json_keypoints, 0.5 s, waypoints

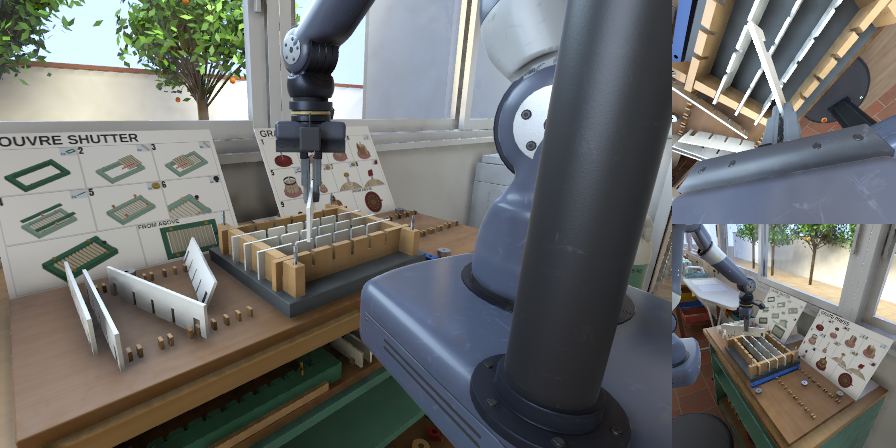R 406 133 177, -1 0 -100, -39 -92 1, 4. Base. Camera -182 360 317, 87 -40 -29, -42 -91 2
{"arm": {"points": [407.4, 133.1, 296.8, 410.9, 143.8, 176.7, 401.5, 121.8, 176.9]}, "base": [0.0, 0.0, 0.000]}

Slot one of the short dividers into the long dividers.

{"arm": {"points": [478.9, 140.9, 277.5, 476.1, 150.0, 157.5, 480.7, 130.5, 157.6]}, "base": [0.1, 0.1, 0.000]}
